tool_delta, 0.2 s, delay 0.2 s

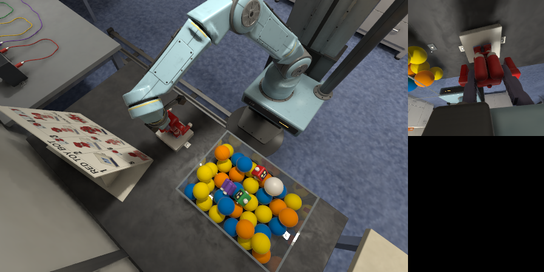R -127 603 309, 11 98 14, -77 0 63, 39. Base. Camera 763, 1 91 41, 100 -1 0

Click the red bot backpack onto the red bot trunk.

R501500507500500500461 B500500500
